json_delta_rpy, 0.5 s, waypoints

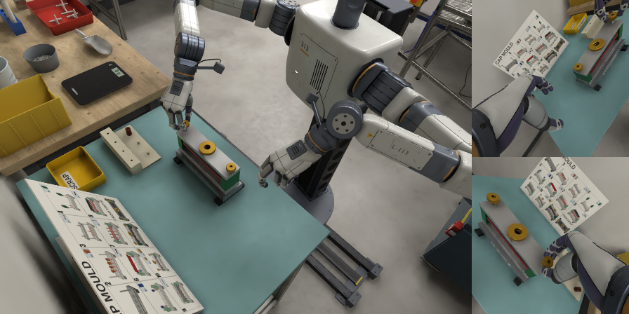R 533 -91 1007, -3 6 -100, 84 54 1, 21, tips 14 26 124, 24 61 126, 6 62 125, -11 43 56, -22 42 51. L 430 241 1061, 0 0 -100, -97 26 0, 68, tips 15 -5 125, 24 -88 125, 7 -88 125, -10 -40 66, -21 -39 60. Base. Camera 784 535 1709, -36 -49 -79, -84 54 5

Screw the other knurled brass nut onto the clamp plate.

{"right": {"position": {"x": -0.1, "y": 0.1, "z": -5.3}, "grip": 0.06, "thumb": {"thumb_x": 4.0, "thumb_y": 15.0, "thumb_z": -3.0}, "index": {"index_x": -2.4, "index_y": -10.5, "index_z": -3.2}, "middle": {"middle_x": -0.1, "middle_y": -3.9, "middle_z": -1.4}, "ring": {"ring_x": -0.2, "ring_y": 0.4, "ring_z": -0.3}, "little": {"little_x": 0.5, "little_y": -0.2, "little_z": 0.5}}, "left": {"position": {"x": -0.1, "y": -0.1, "z": 0.1}, "thumb": {"thumb_x": 0.0, "thumb_y": -0.1, "thumb_z": 0.0}, "index": {"index_x": 0.0, "index_y": -0.1, "index_z": 0.0}, "middle": {"middle_x": 0.0, "middle_y": -0.1, "middle_z": 0.0}, "ring": {"ring_x": 0.0, "ring_y": -0.1, "ring_z": 0.1}, "little": {"little_x": 0.2, "little_y": 0.1, "little_z": 0.0}}, "base": {"forward": 0.0, "left": -0.1, "turn_left": 0.0}}
